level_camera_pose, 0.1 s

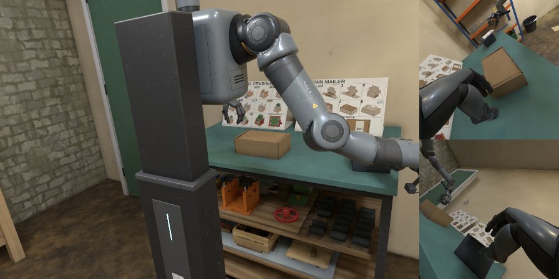R 536 390 851, -11 51 86, -8 -86 50, 37, tips 16 20 124, 26 74 125, 6 73 125, -15 73 121. L 84 348 1365, 0 100 0, -90 0 43, 36, tips 17 -20 123, 26 -73 125, 6 -73 125, -15 -74 121. Base. Camera 482, -3 30 95, 99 10 0
R634597463489551586492414550037t500500500i500500500m500500500r500500500 L521587591500600500410500543036t500500500i500500500m500500500r500500500 B500500500

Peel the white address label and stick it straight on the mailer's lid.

R632601470488547587492412546037m500500499 Lt500500501
